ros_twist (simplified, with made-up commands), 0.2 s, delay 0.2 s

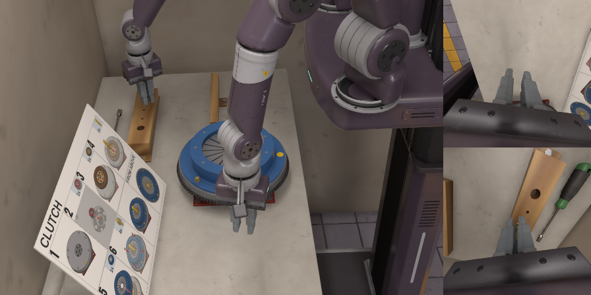R 558 -192 114, 0 0 -100, 86 50 0, 9. L 305 319 156, 0 0 -100, 97 -24 0, 18. Base. Camera 298 1097 1023, 4 -76 -65, -100 0 -6

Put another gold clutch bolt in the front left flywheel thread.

right_twist: {linear: {x: -0.135, y: 0.227, z: 0.031}, angular: {x: 0.00, y: 0.00, z: 0.00}}
right_gripper: {position: 0.000}
left_twist: {linear: {x: 0.000, y: 0.000, z: 0.000}, angular: {x: 0.00, y: 0.00, z: 0.00}}
left_gripper: {position: 0.018}
cmd_vel: {linear: {x: 0.000, y: 0.000}, angular: {z: 0.00}}
